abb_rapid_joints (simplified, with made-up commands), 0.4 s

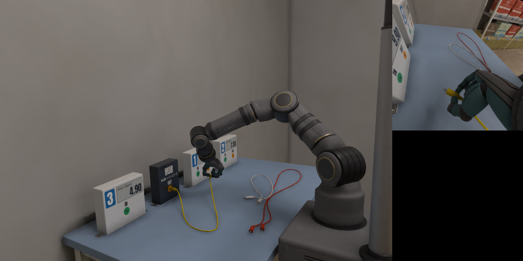R joints 34 49 54 86 112 -84 0, 546 -79 73, 47 -11 -87, -67 -69 -27, 3, tips 15 27 91, 15 47 92, 6 38 53. Torso joints 536. Base. Camera -94 936 489, 56 -81 -18, -83 -56 -5
MoveAbsJ [34.0,49.5,54.3,86.4,111.7,-83.9,0.2], v10, fine, tool0;
g_MoveTo 2.7;
Set_thumb [15.1,27.0,90.5];
Set_index [15.5,46.8,91.8];
Set_middle [5.6,37.7,52.9];
Set_torso [536.3];
Set_base [0.0,0.0,0.0];

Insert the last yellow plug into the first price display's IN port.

MoveAbsJ [40.3,51.4,55.0,86.5,103.0,-74.3,-19.2], v150, fine, tool0;
g_MoveTo 0.0;
Set_thumb [16.0,31.6,89.1];
Set_index [16.4,42.9,89.8];
Set_middle [5.6,37.7,53.8];
Set_base [0.2,0.0,0.0];
